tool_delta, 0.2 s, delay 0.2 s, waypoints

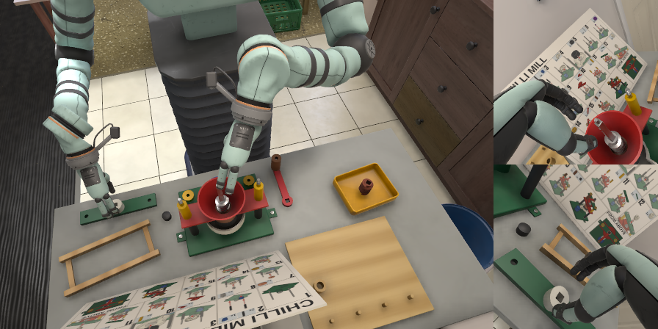R -342 676 322, 1 100 0, 30 0 -95, 46, tips 12 11 105, 18 69 106, 4 69 105. L -50 492 283, -23 97 -4, 14 7 99, 34, tips 13 -16 105, 18 -63 105, 3 -62 105. Base. Camera 734, -2 85 53, 100 3 0

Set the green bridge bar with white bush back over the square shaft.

R497497507500499504501t500500500i500500500m500500500 L449520483493490531501t500501500i500500500m500500500 B500500500
